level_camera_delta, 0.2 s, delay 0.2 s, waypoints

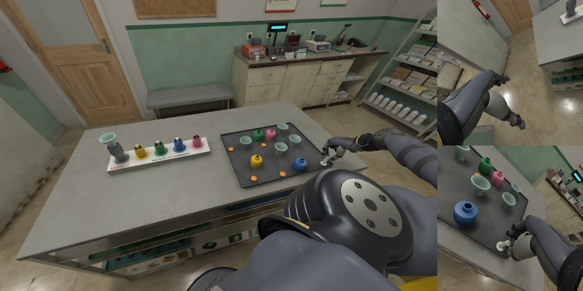R 495 527 458, 0 100 0, -31 0 95, 8, tips 15 32 125, 24 56 126, 6 54 126, -10 40 66, -21 39 60. L -578 290 -183, 0 100 0, 65 0 -76, 96, tips 15 12 123, 21 -106 124, 4 -106 125, -13 -107 122, -28 -104 102. Base. Head -41 45. Camera 585, 0 70 71, 100 0 0

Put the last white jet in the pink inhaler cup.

R384443521500489500492t500507498i499499499m500498498r500501495l500501495 L499500500 B500500500 E501500
